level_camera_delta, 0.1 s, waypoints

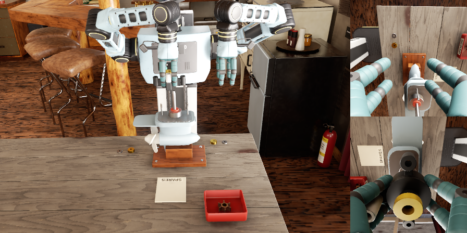R -35 391 983, -1 100 1, 2 -1 100, 41, tips 18 -29 131, 19 29 131, -19 28 130, -19 -28 130. L 158 400 1007, 0 100 0, -2 0 -100, 50, tips 18 33 131, 19 -33 131, -19 -33 131, -19 33 131. Base. Camera 714, -2 48 88, 100 4 0

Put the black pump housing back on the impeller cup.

R513506499499500499485t500513497i503477493m503477493r503523493 L503499500501500499501t500500500i500500500m500500500r500501501 B500500500
